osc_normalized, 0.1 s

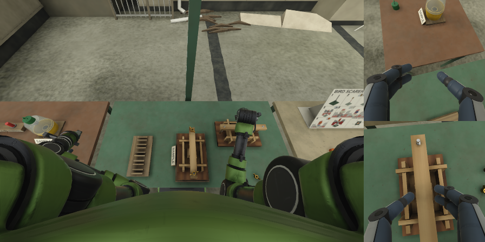R 453 -395 148, -5 -41 -91, -100 2 5, 40, tips 0 -29 145, 12 28 147, -12 28 146. L 301 558 242, 16 51 -85, 95 -31 0, 50, tips 0 34 145, 12 -33 146, -12 -33 147. Base. Head 0 62. Camera 96 0 875, 47 0 -88, 0 -100 0

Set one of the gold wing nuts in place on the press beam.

[-0.018, 0.026, 0.025, 0.060, -0.005, -0.018, 0.48, 0.000, 0.015, 0.000, 0.000, -0.015, 0.000, 0.000, -0.015, 0.000, 0.000, 0.000, 0.000, 0.000, 0.000, 0.000, 0.21, 0.000, 0.000, 0.000, 0.000, 0.000, 0.000, 0.000, 0.000, 0.000, 0.000, 0.000, 0.000, 0.000, 0.000]
